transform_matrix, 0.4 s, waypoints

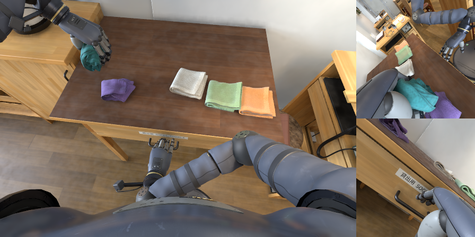R 309 76 711, 34 -4 -94, 93 -12 34, 96, tips 15 -12 123, 21 105 124, 4 106 125, -13 107 122, -34 116 94. L 553 263 983, 0 0 -100, 21 98 0, 22, tips 15 -26 125, 21 -63 125, 4 -63 125, -13 -58 122, -28 -59 109. Base. Head 0 62. Camera 115 0 1397, 47 0 -88, 0 -100 0
right matrix: 0.129 0.931 0.343 0.309 0.992 -0.122 -0.041 0.076 0.004 0.345 -0.939 0.711; gripper: 0.096; thumb: 0.015 -0.012 0.123; index: 0.021 0.105 0.124; middle: 0.004 0.106 0.125; ring: -0.013 0.107 0.122; little: -0.034 0.116 0.094
left matrix: -0.979 0.205 0.001 0.553 0.205 0.979 0.004 0.263 0.000 0.004 -1.000 0.983; gripper: 0.022; thumb: 0.015 -0.026 0.125; index: 0.021 -0.063 0.125; middle: 0.004 -0.063 0.125; ring: -0.013 -0.058 0.122; little: -0.028 -0.059 0.109
base: 0.000 0.000 0.000
head: 0.000 1.082

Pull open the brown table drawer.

right matrix: 0.129 0.930 0.343 0.309 0.992 -0.122 -0.041 0.076 0.004 0.345 -0.938 0.708; index: 0.021 0.110 0.122; ring: -0.012 0.106 0.121; little: -0.035 0.118 0.092
left gripper: 0.020; thumb: 0.015 -0.028 0.124; ring: -0.013 -0.057 0.121; little: -0.028 -0.060 0.109
